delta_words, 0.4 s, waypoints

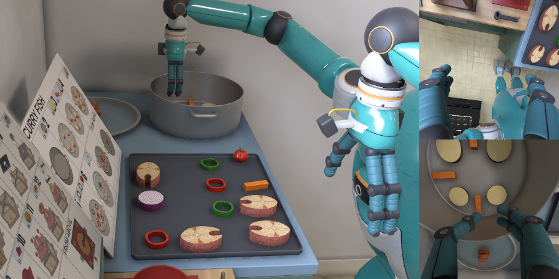R -60 537 1369, 1 100 2, 18 2 -98, 27, tips 0 -23 146, 12 21 146, -12 21 147. L 244 387 625, 0 100 0, -26 0 96, 126, tips 0 75 145, 12 -74 147, -12 -74 147. Base. Camera 651, 4 45 89, 100 -8 0

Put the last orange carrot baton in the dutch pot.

R right 87 up 19 near 135 ccw 5 open 1t500500500i500500500m500501500 B500500500
